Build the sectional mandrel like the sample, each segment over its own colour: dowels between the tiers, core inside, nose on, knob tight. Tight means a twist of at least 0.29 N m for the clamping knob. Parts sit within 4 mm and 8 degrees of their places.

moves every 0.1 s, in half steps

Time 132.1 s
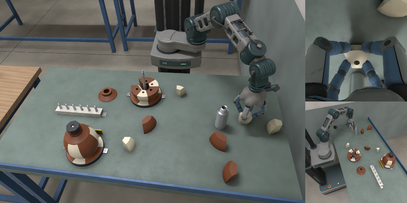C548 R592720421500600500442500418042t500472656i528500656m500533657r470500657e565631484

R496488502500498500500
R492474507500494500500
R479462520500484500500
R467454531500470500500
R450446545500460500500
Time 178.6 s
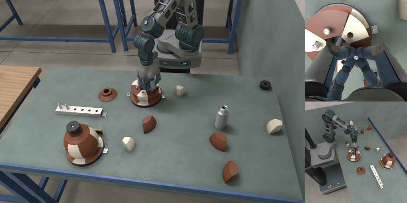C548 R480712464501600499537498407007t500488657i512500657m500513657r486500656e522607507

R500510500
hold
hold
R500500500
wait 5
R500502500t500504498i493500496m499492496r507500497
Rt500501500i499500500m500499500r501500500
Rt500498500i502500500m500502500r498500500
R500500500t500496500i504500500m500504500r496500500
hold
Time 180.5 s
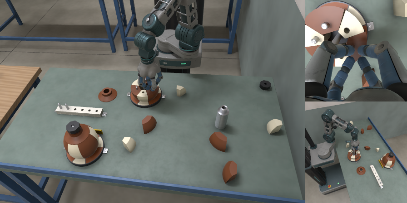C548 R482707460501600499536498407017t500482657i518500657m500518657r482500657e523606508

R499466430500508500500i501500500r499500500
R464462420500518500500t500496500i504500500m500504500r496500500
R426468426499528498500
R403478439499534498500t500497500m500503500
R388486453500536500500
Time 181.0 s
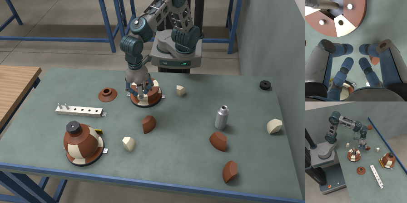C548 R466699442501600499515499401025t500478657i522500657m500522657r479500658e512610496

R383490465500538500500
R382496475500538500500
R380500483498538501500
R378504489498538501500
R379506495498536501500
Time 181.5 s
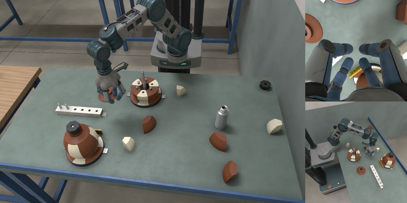C548 R434698436501600500480500402025t500478657i522500657m500522657r478500658e489617484

R380510501498536501500e413542479
R380514505498538501500
R380516510499538503500
R381518514499536503500
R382520518500536500500
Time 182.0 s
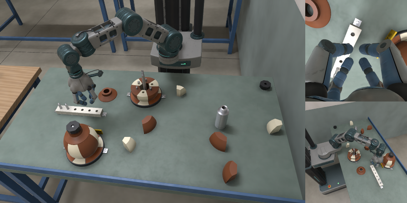C548 R402702439501600500448500415025t500478657i522500657m500522657r478500658e464628480

R384522521498538501500
R387526527498538501500
R395526529498536501500
R410524528499532503500
R426524524499528503500
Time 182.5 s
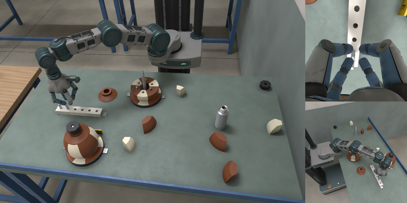C548 R375709446500600500423500436025t500478657i522500657m500522657r478500658e439642482

R450518518500522500500
R468514513500516500500
R485508506498508501500
hold
hold
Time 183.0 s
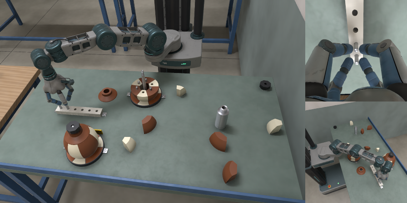C548 R370711448500600500417500444025t500478657i522500657m500522657r478500658e432647484

hold
R500508500
R500518500501500502500
R500528500
R502530499t500505500i496500500m500495500r505500500
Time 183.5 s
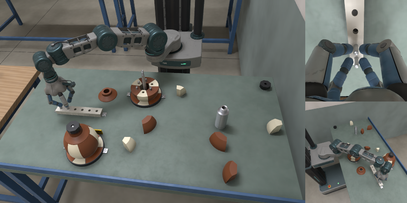C548 R370716448500600500417500444025t500478657i522500657m500522657r478500658e432648484

R500524500
R498516501t500505500r505500500
Rt500505500i496500500m500495500r505500500
R500502500t500505500i496500500m500495500r505500500
Rt500505500i496500500m500495500r505500500
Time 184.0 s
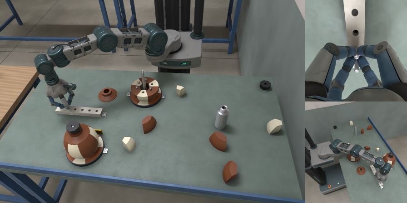C548 R369719448500600500417500444010t500486658i516500657m500515658r486500658e432649483

Ri496500500m500495500r506500500
Rt500501499i501500500m500499499r502500499
Rt500505497i495500497m500493496r507500496
Rt500509495i489500494m500488493r512500493
Rt500511494i485500492m500484491r516500491
R500496500
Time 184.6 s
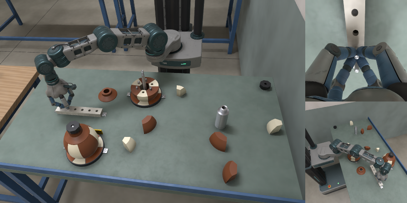C548 R369719448500600500417500444007t500488657i514500657m500514657r488500657e432649483

R500484500
R502470499
R513458495
R528450489e526478493
R556450481
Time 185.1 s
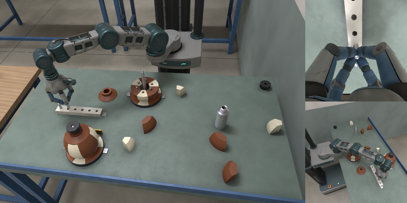C548 R373709447500600500417499444007t500488657i514500657m500514657r488500657e435646483

R581454477502498499500
R597460477
R603464481
R609470487500498500500
R612474492
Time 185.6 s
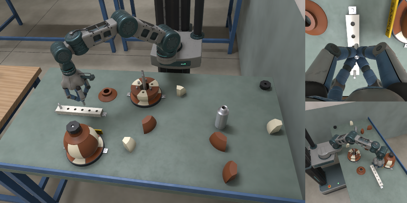C548 R400700441499600499418499442007t500488657i514500657m500514657r488500657e458631481

R610478497
R610482502
R611488508e594464518
R612490514502498499500e594468522
R611494520
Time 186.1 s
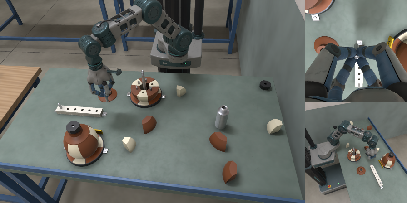C548 R430696443499600499419499442007t500488657i514500657m500514657r488500657e485619486

R607498526
R607502533
R606504536501498497500
R599508540
R588510541
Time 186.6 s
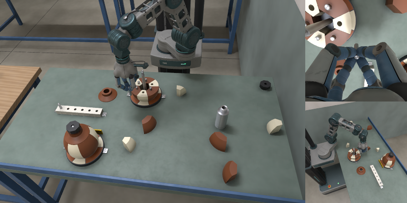C548 R457697452499600499419499441007t500488657i514500657m500514657r488500657e508611497

R573512538
R559512534502498499500
R541510526
R526508518502500499500
R512506509
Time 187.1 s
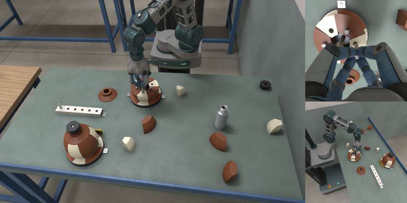C548 R470700460500600500420500441007t500488657i514500657m500514657r488500657e519608505

hold
hold
hold
R500502500503500501500
R498506501t500509496
R499510498
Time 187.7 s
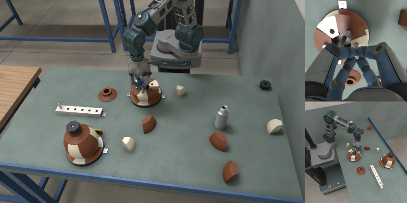C548 R470701460500600501420500441007t500488657i514500657m500513657r488500657e519608504

R500510500
R500510500
R500512500
R500512500
R500512500
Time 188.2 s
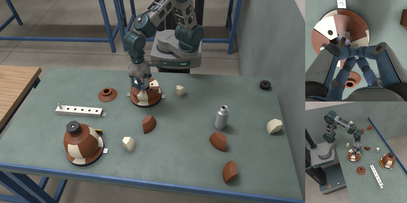C548 R470704460500600501420500441007t500488657i514500657m500514657r488500657e518608503

R500510500
R500510500
R500510500
R500512500
R500512500
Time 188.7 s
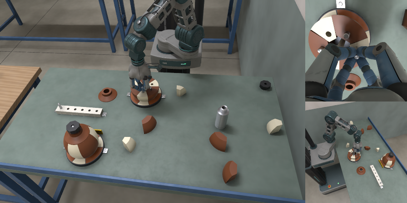C548 R470708460499600501420500441007t500488657i514500657m500514657r488500657e517609503

R500512500
R500510500
R500510500
R500510500
R500512500
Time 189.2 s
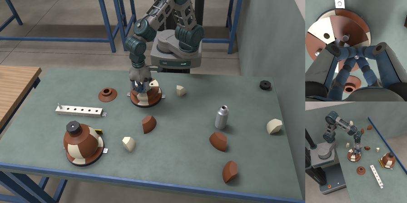C548 R470711460500600501420500441007t500488657i514500657m500514657r488500657e516609502

R500512500
R500510500
R500510500
hold
R500500500
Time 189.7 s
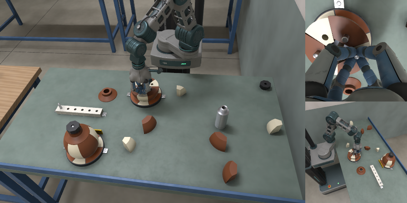C548 R470712460499600501420500441006t500488657i514500657m500514657r488500657e515610501

hold
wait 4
Rt500507496i489501494m501488493r512501493
R500502500t500503499i496500498m500495498r505500498
Rt500499500i501500500m500501500r499500500
R500500500t500497500i503500500m500503500r497500500
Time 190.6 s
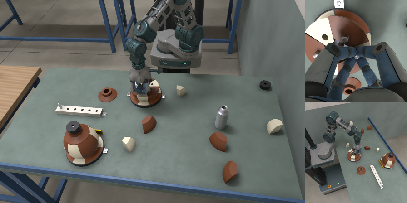C548 R470712460499600501420500441008t500487658i515500657m500514657r487500658e515609501

R500500500t500495500i505500500m500505500r495500500
R500496500t500493500i506500500m500506500r493500500
R500486500i504500500r494500500
R496476497t500497500i501500501m500501500r497500500
R480472484
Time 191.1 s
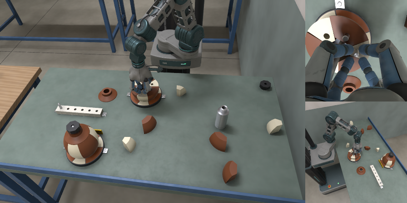C548 R470710460499600501420500441022t500480658i521500657m500520657r480500658e516609502

R458472468
R429474466500496500500
R408474472499492503500t500498500i502500500m500502500r498500500
R394476480499490503500
R389482485498488501500
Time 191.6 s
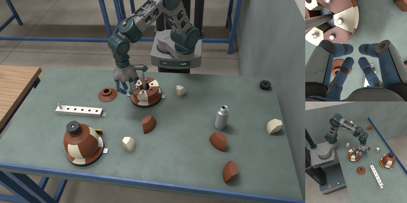C548 R450702452498600501423499437023t500478657i521500658m500521657r479500658e503612494

R387488488498486501500
R384490492499486503500m500501500
R385494494497486504500
R385500494497486504500
R384502496497486504500
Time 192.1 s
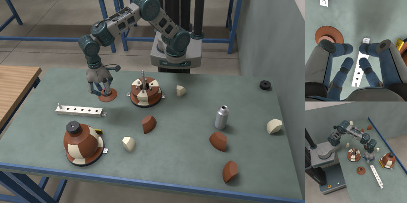C548 R420700450497600500431498427025t500478658i522500658m500522657r478500658e481618488

R384504496499486503500e411542482
R385508498497486504500
R385514498497484504500
R385516501496484502500
R386520500496484502500
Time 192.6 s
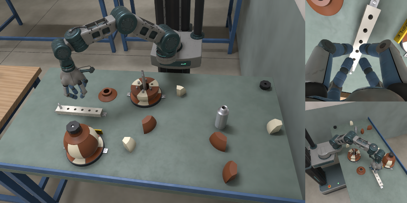C548 R389703450496600499443497418025t500478658i522500658m500522657r478500658e455630484

R391522500497486504500
R400524500497486504500
R416524500497486504500
R430524501497488504500
R452518499496490502500
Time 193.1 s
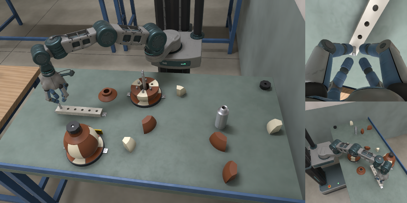C548 R364709450494600497453495412025t500478658i522500658m500522657r478500658e431645486

R468514499496492502500
R483508498
hold
hold
hold
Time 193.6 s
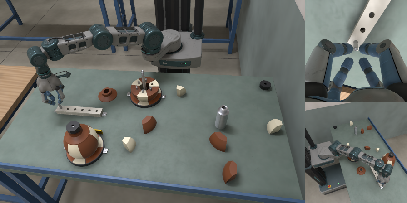C548 R360711450494600496457493410025t500478658i522500658m500522657r478500658e427649488

R500510500
R500520500502500499500
R500528500
R500530500t500505500i494500500m500495500r505500500
R503526501
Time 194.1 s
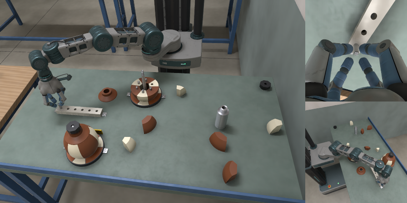C548 R360716450494600496457494410024t500479658i521500658m500521657r479500658e426651487

R500518500t500505500i494500500m500495500r505500500
Rt500505500i494500500m500495500r506500500
R500502500t500505500i494500500m500495500r506500500
Rt500505500i494500500m500495500r506500500
Rt500501500i499500499m500497500r501500499
